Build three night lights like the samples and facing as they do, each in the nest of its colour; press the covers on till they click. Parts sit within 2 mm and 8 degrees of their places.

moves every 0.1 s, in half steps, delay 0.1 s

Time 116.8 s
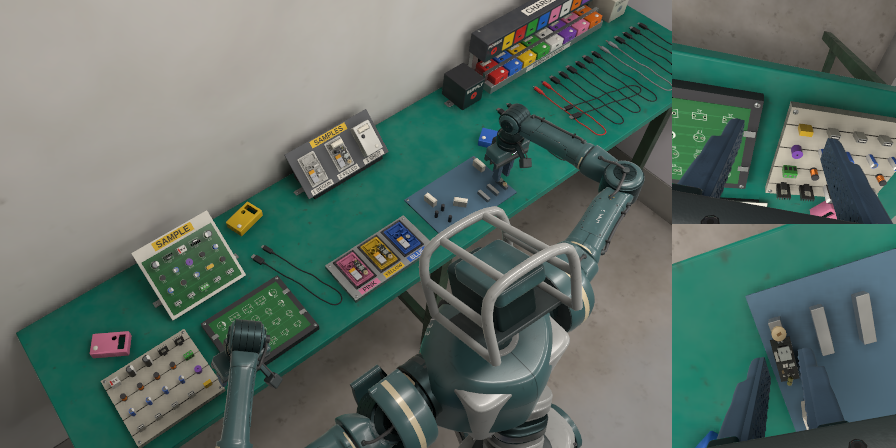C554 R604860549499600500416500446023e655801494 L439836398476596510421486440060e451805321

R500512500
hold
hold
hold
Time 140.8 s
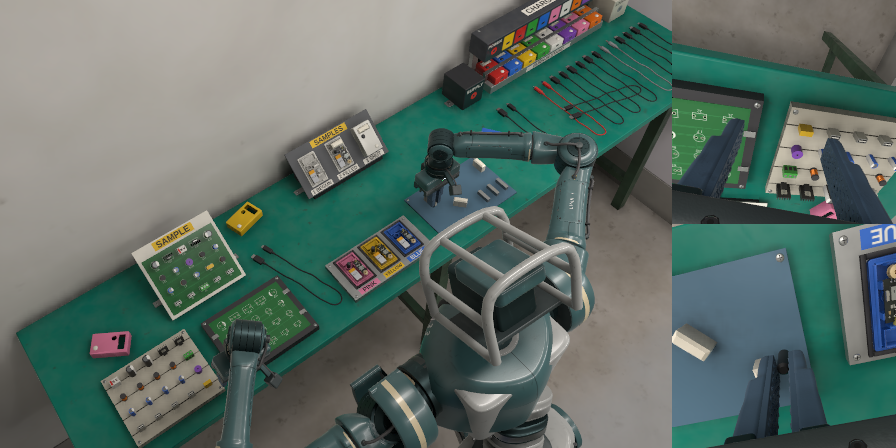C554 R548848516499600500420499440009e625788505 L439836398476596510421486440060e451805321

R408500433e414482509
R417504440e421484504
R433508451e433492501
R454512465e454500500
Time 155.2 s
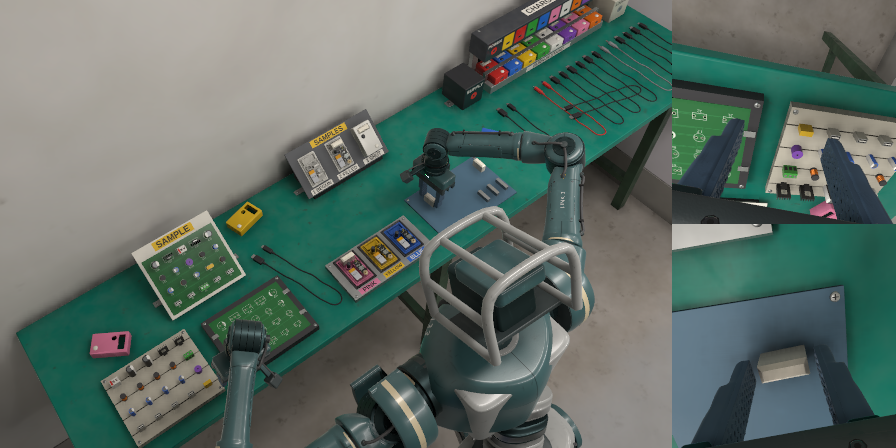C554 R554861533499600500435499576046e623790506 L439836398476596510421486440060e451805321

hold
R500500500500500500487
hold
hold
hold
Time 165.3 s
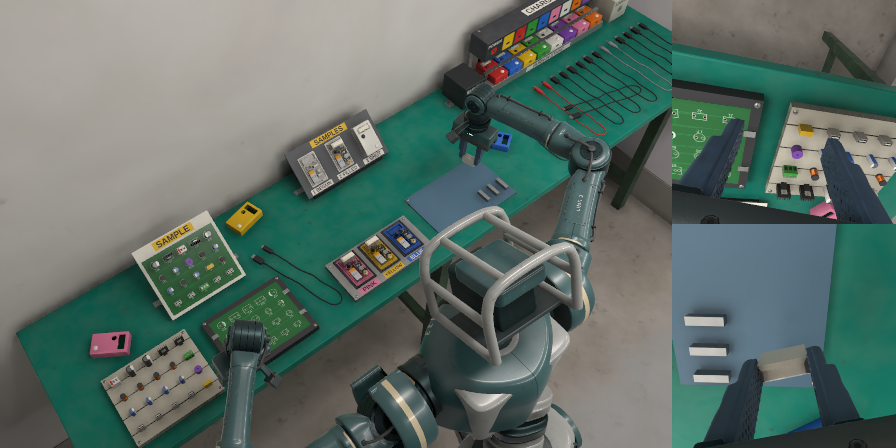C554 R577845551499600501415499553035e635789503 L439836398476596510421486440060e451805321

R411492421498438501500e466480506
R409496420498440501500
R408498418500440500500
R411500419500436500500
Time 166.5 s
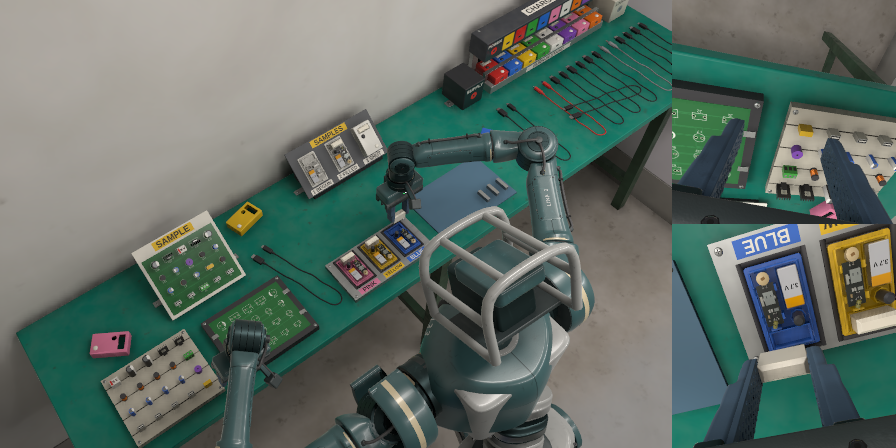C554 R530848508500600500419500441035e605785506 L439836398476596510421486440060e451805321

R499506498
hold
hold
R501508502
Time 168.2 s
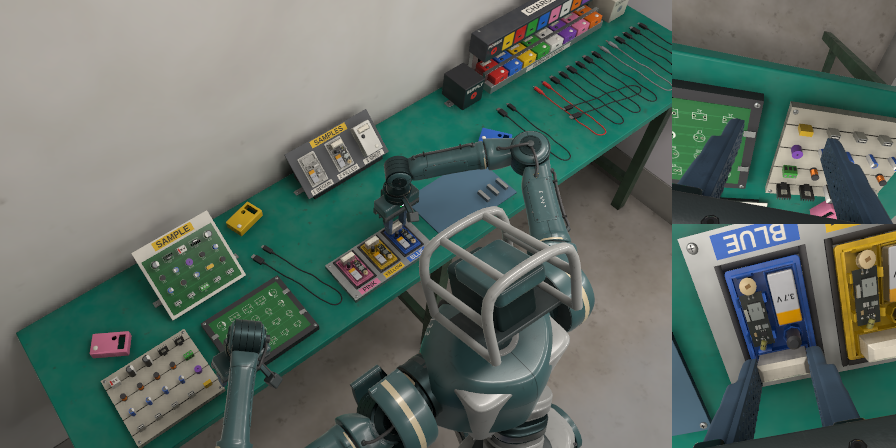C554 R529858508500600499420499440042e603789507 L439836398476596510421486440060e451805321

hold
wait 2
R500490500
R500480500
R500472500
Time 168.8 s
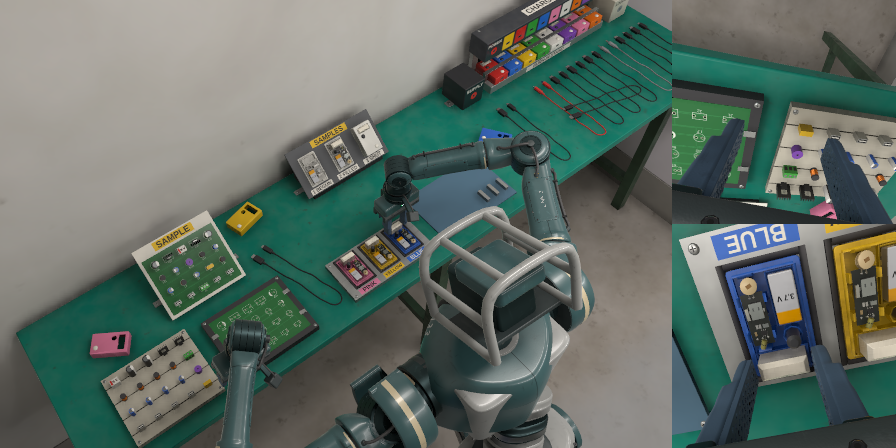C554 R529856508500600499420499440042e604789507 L439836398476596510421486440060e451805321

R503470497
R511466484e513478494
R520464472e521474493
R528462464
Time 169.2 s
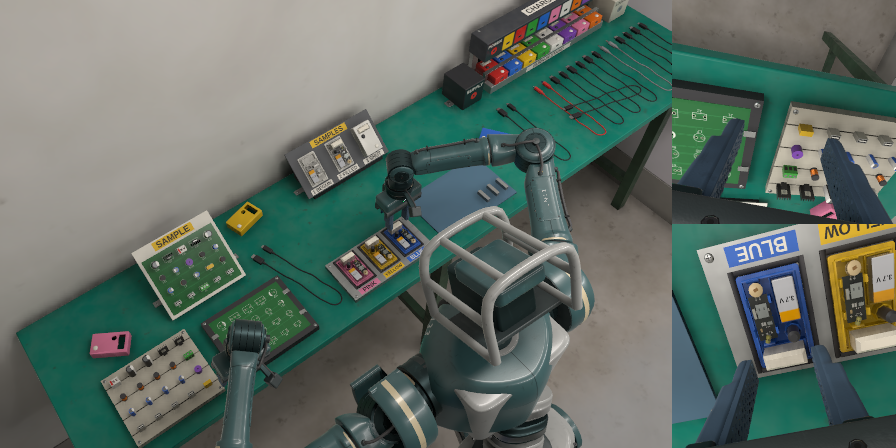C554 R532848504500600499420499440042e606785506 L439836398476596510421486440060e451805321

R529462461
R521470469
R514482481
R507492491
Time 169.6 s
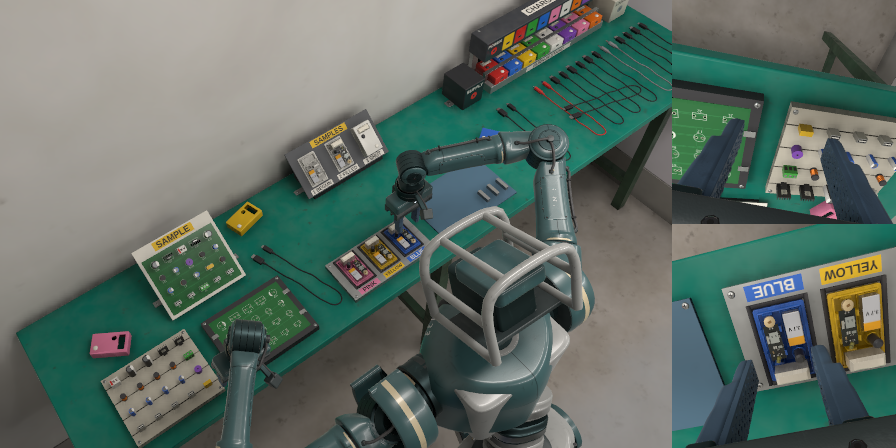C554 R536843499499600499420499440042e611782505 L439836398476596510421486440060e451805321

hold
hold
hold
B504500500
B516498500
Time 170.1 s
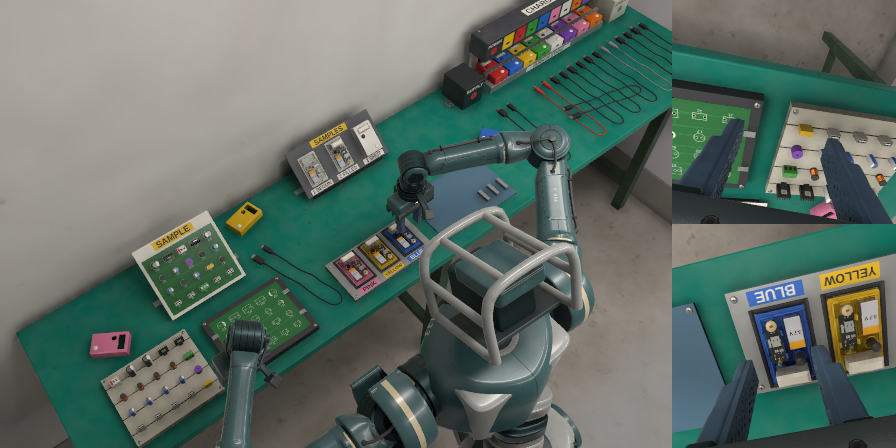C554 R536842498500600499420499440042e611782506 L439836399475596510421486440060e451805322

B532496500
B546495500
B554495501
B556494501
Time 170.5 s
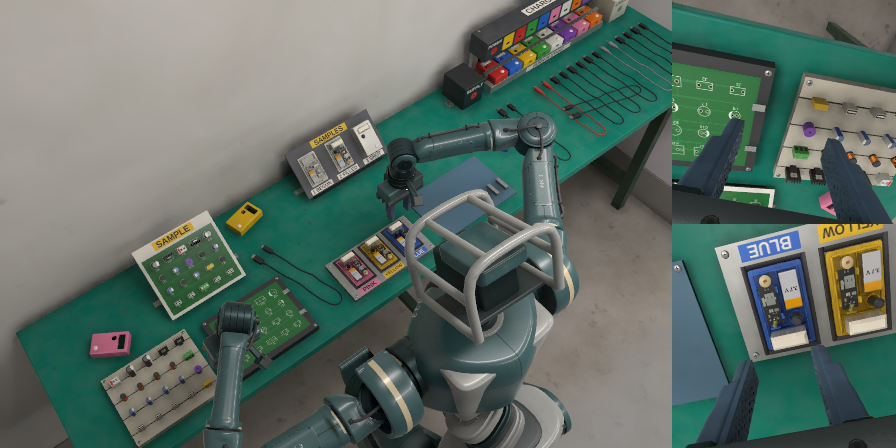C554 R528843513500600499420499440042e603782520 L430836413475596510421486440060e442805336

B550495501
B539496500
B523498500
hold
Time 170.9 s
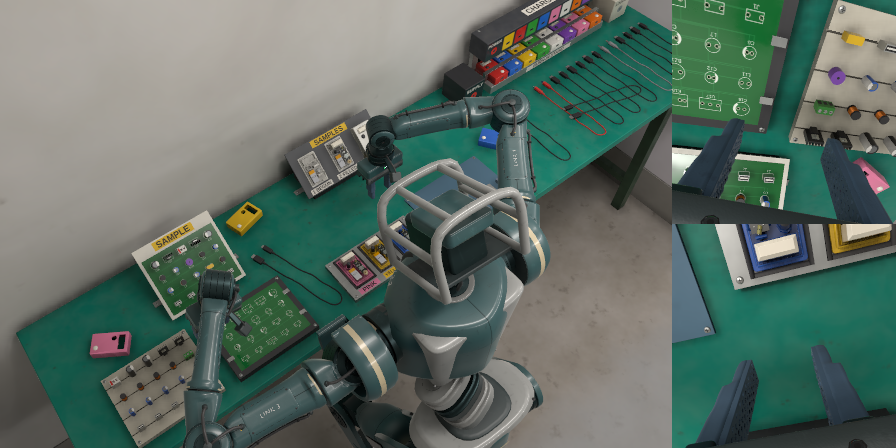C554 R518843528500600499420499440042e593782535 L421836428476597509421486440060e433805351

hold
hold
hold
hold
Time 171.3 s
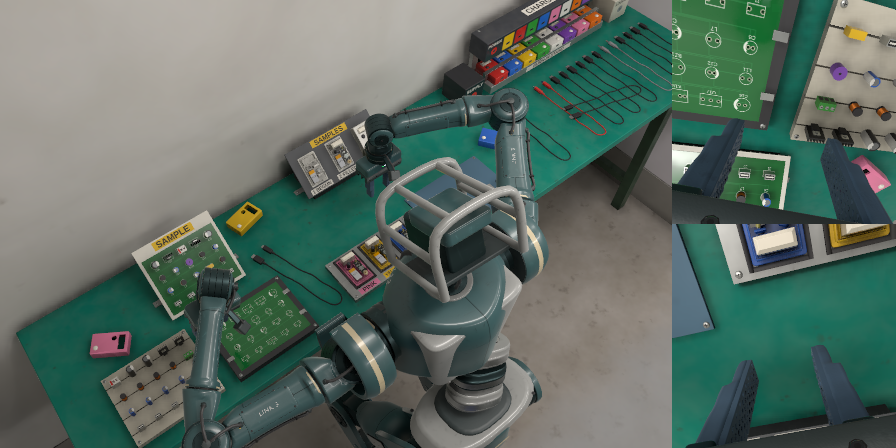C554 R519843527500600499420499440042e594782534 L421836427476596510421486440060e434805350

hold
R511500506500498500528
R524500516500496500500
R548498531500492500500
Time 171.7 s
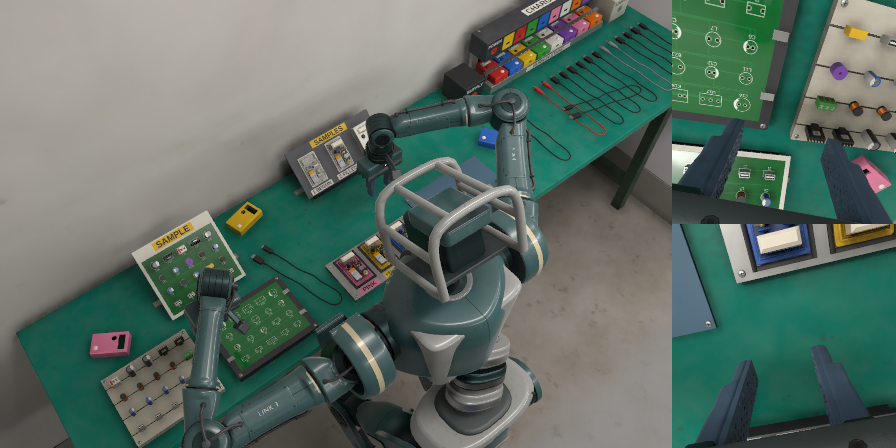C554 R522843530500600499421499438056e596782535 L421836427476596510421486440060e434805350

R567498545500488500500
R588498558500484500500
R599498564500482500500e595526483
R604496569500480500500e590522476
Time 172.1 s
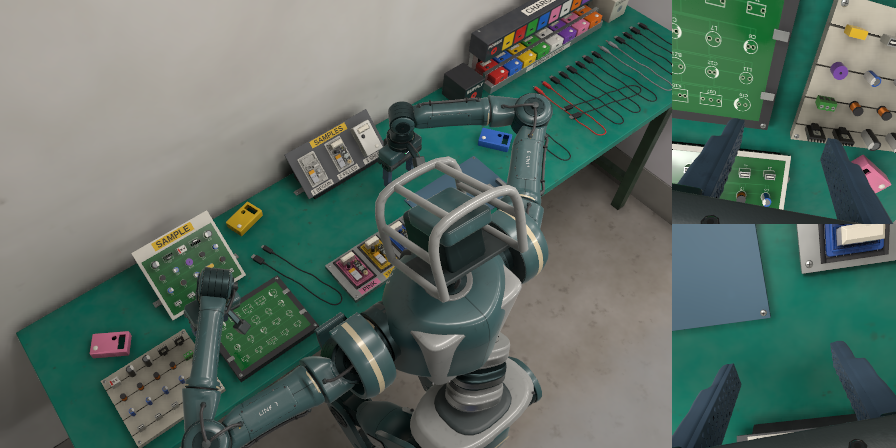C554 R541842542499600499429499430070e613787533 L421836428476596510421486440060e434805350

R604496569500480500500
R605498568500480500500
R603498567500482500500
R604498569502482499500
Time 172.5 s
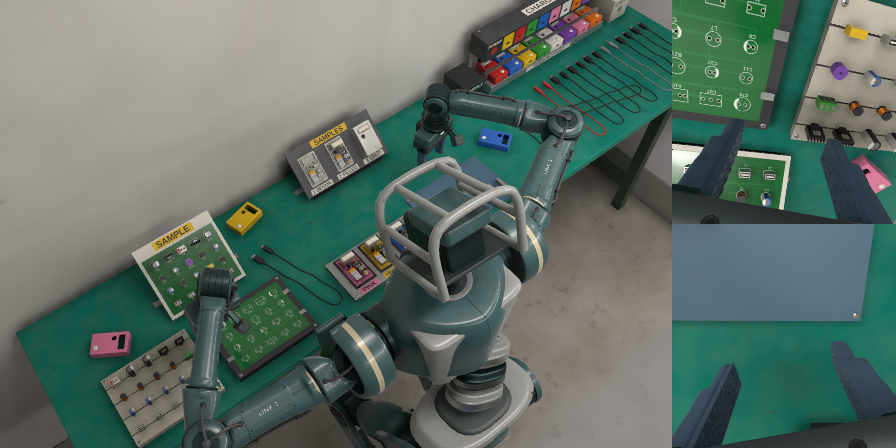C554 R563841556499600500439499420070e630794527 L421836427476596510421486440060e434805350

R604500569502482499500
R604502569500482500500
R604504569500482500500
R603508567500480500500
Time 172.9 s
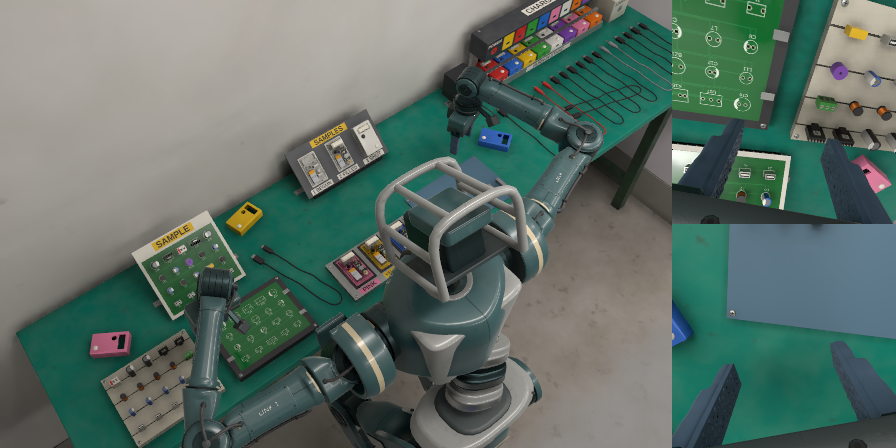C554 R582842569498600500449499414070e639799521 L421836427476596510421486440060e434805350

R603514567502480499500e518508486
R595520564502480499500
R586528559502484499500
R573540549502488499500
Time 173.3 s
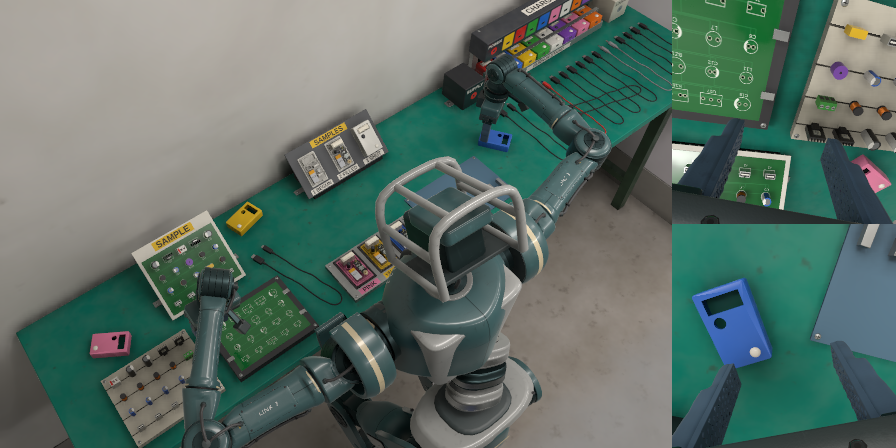C554 R604847583498600500461499408070e642801519 L421836427476596510421486440060e434805350

R559550540502490499500
R534546524500492500500
R514534512500494500500
R503518503
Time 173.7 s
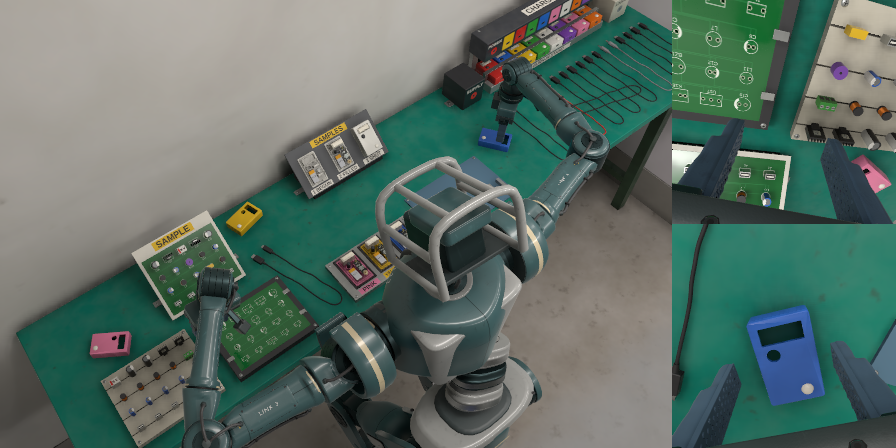C554 R610855588498600500466499406070e642803519 L421836428476596510421486440060e434805350

hold
hold
hold
R497500499500512500534
R495500498500526500500
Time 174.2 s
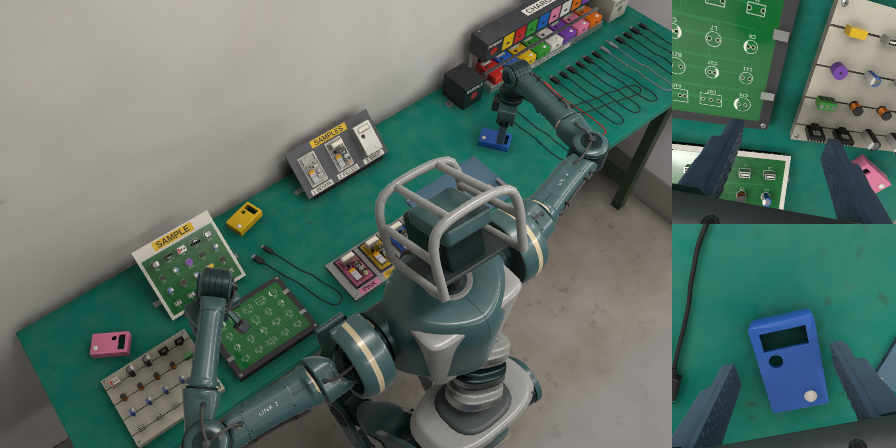C554 R610856588498600500464499407071e642803519 L421836427476596510421486440060e434805350

R492500497499548498500
R491500495499564498500
R491500493499572498500
R491500493500576500500
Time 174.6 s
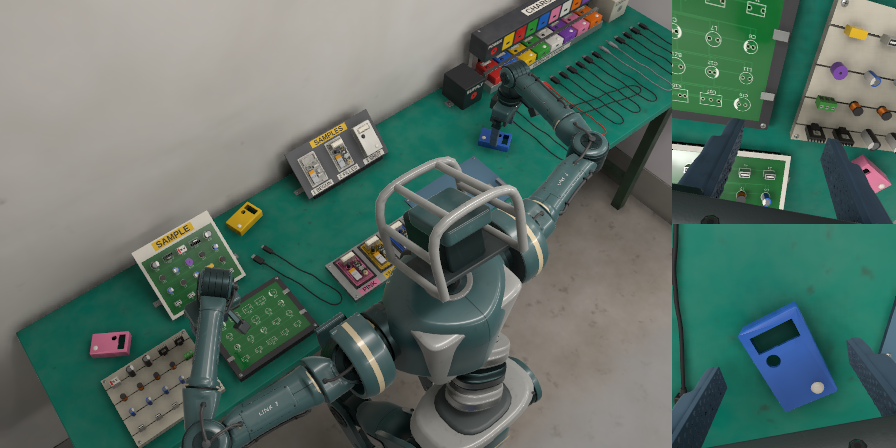C554 R609856587499600500434499425102e642803519 L421836427476596510421486440060e434805350

R489500494500576500500
R489502494500576500500e499494498
R489502494500576500500
R489500494500576500500
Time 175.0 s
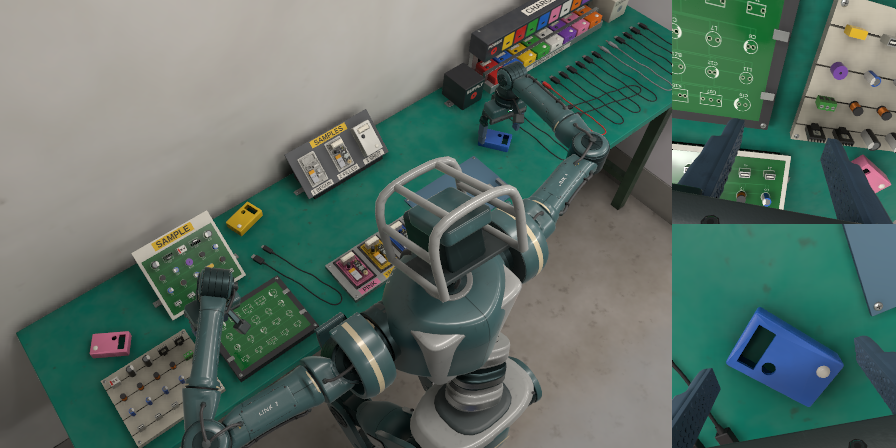C554 R607856586499600500405499470104e642803519 L421836428475596510421486440060e434805350

R491500493500576500500
R491500493500572500500
R494500496500558500500
R495500498500538500500
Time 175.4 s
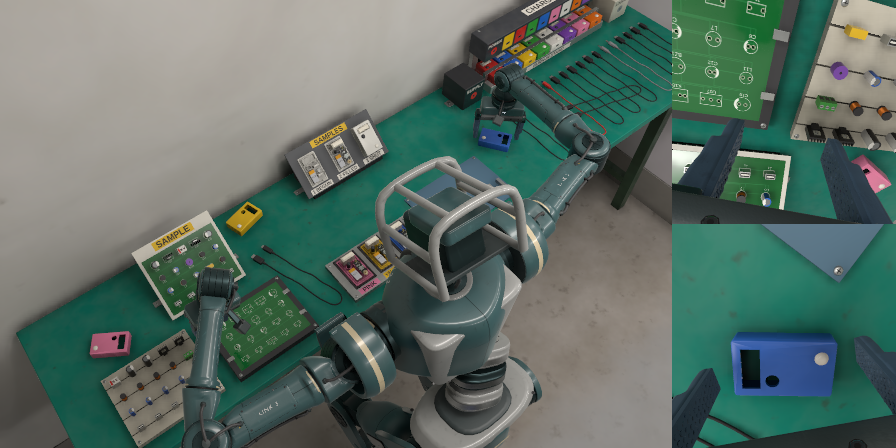C554 R604856584498600501403498526104e643803519 L421836427476596510421486440060e434805350

R497500499500520500500
hold
hold
hold
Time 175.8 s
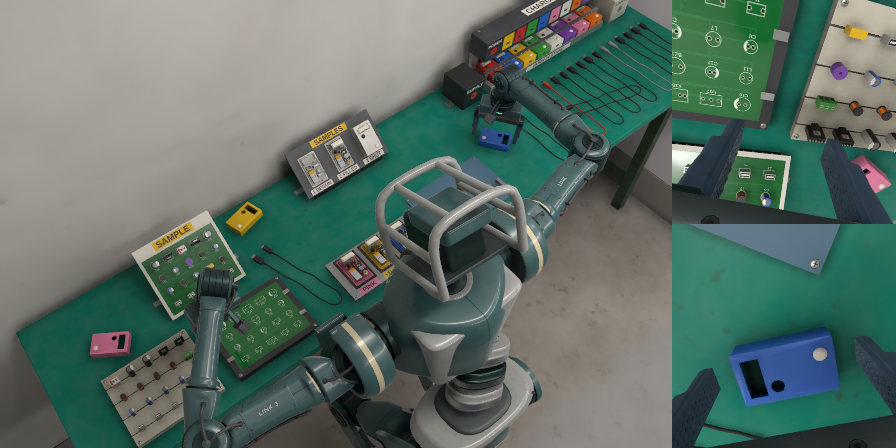C554 R604856584498600501406498534104e643803519 L421836427476596510421486440060e434805350

hold
hold
R502502499
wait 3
R502504506
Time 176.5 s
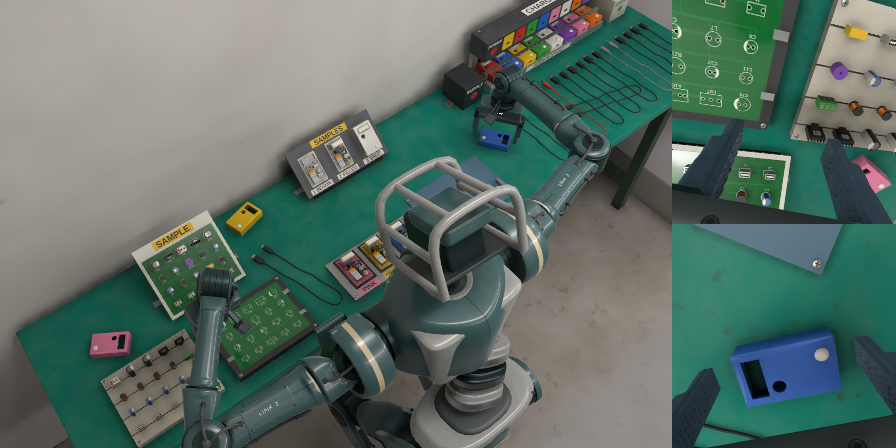C554 R604856584498600501406498534104e643803519 L421836427476596510421486440060e434805350

R506508513499500498500
R507514521501500497500
R508518523
R506522515
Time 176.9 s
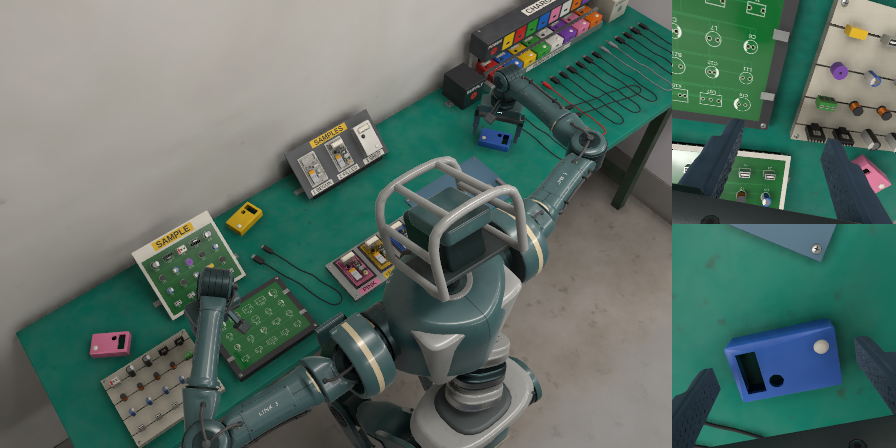C554 R606859588500600501406499534104e641803521 L421836427476596510421486440060e434805350

R502524506
R503524501
R500518500
R500510500
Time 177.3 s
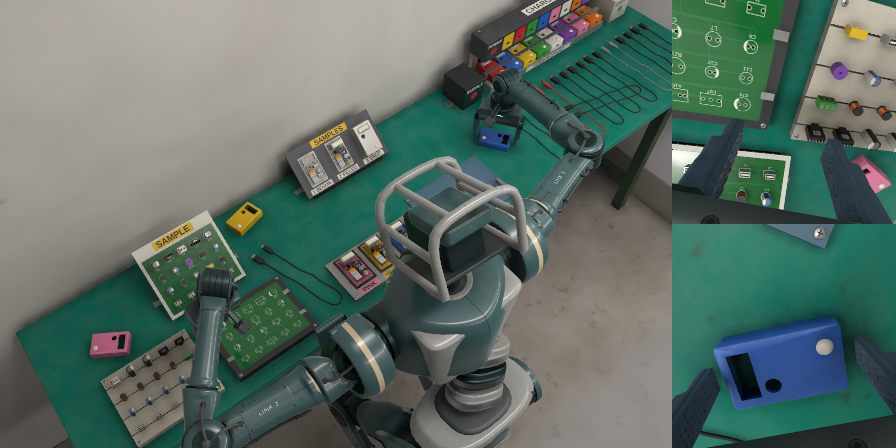C554 R606863588500600501406499534104e640804521 L421836427476596510421486440060e434805350

R500504500
hold
hold
R500500500500500500475
hold
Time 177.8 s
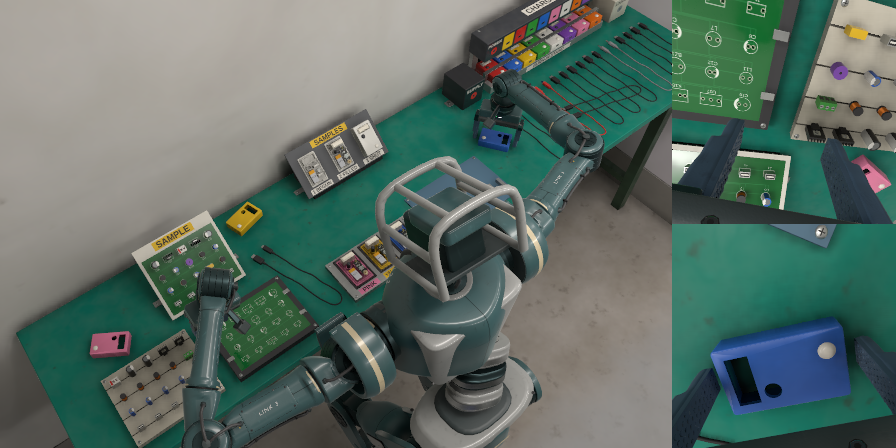C554 R606864588500600501406499534098e640804521 L421836427476596510421486440060e434805350

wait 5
R500500500500500500490
hold
hold
hold
hold
R500486500
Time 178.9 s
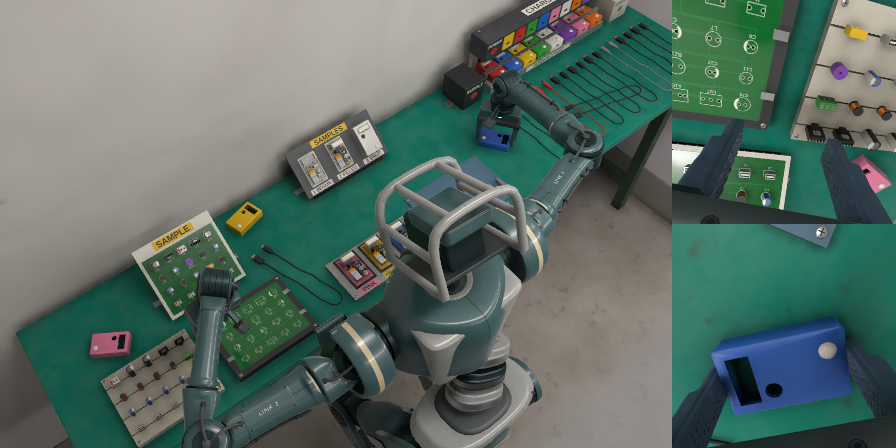C554 R606864588500600501406499534087e640804521 L421836427476596510421486440060e434805350

R499470498500498500500
R492444492500484500500
R484424483500468500500e505482491
R466418460500456500500
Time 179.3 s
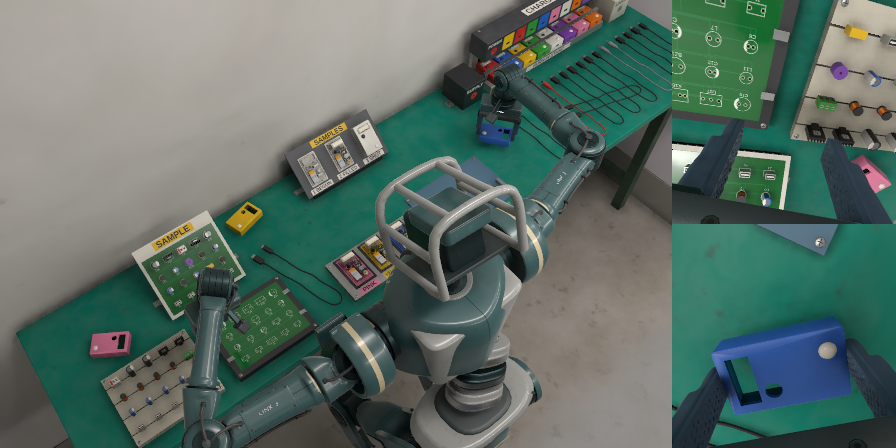C554 R605854587499600502403499523087e641802520 L421836428476596510421486440060e434805350

R448428440497450499500
R440448428497440499500
R439464428498432501500
R434474422498426501500
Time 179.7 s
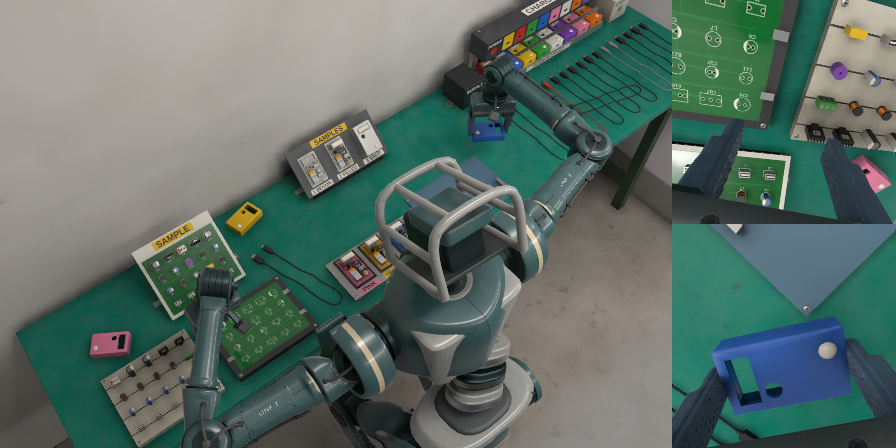C554 R593842573500600501402500482087e643801518 L421836427476596510421486440060e434805351

R429480415498424501500
R421486408498424501500
R419490404498428501500
R419494402498432501500e480476513
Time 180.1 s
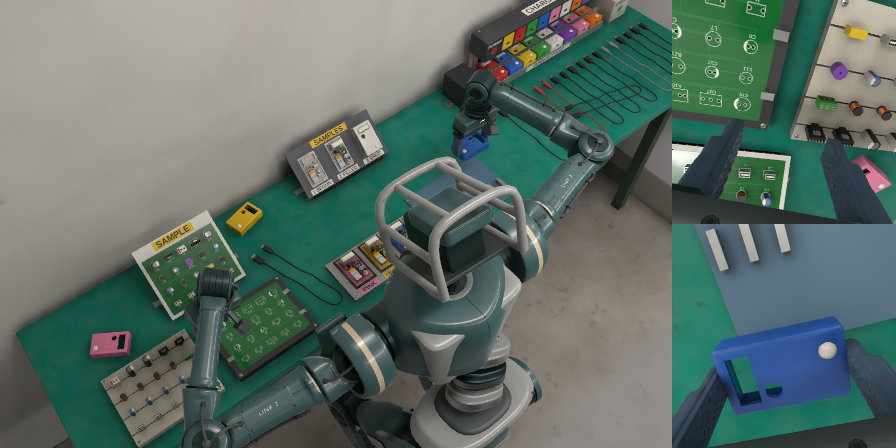C554 R578838555499600501425500434087e642800519 L421836427476596510421486440060e434805351

R419498402498434501500e473470518
R418500405500430500500e461470526
R419504404498426501500e454468529
R421506408498424501500e446468532
